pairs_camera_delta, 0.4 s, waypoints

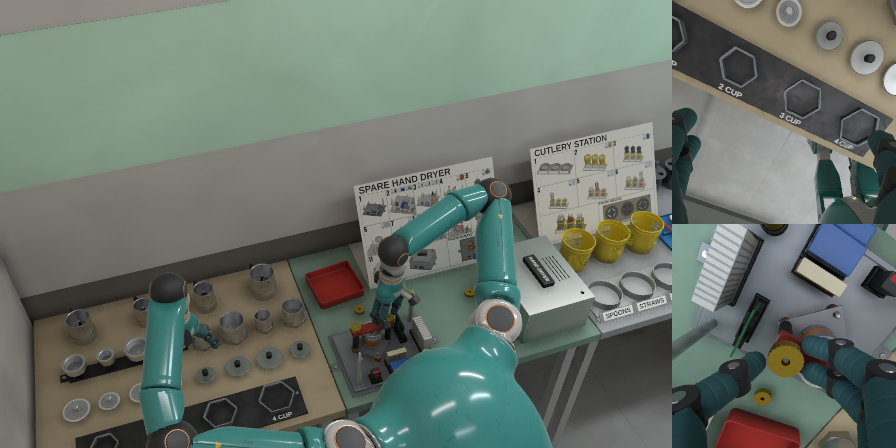R 133 232 1771, 1 72 69, -63 54 -56, 27, tips 0 -23 145, 12 22 147, -12 22 147. L -328 303 1539, 1 74 68, 74 -46 49, 126, tips 0 75 145, 12 -74 147, -12 -74 147. Base. Camera 2346, -1 -74 -68

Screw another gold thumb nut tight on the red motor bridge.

R: position x=-2 y=+0 z=+0 rotation rx=-0.8 ry=-37.3 rz=-35.5 grip=-1 thumb thumb_x=+0 thumb_y=+0 thumb_z=+0 index index_x=+0 index_y=+0 index_z=+0 middle middle_x=+0 middle_y=+1 middle_z=+0 | L: position x=+0 y=+0 z=+0 | base forward=+0 left=+0 turn_left=+0.0
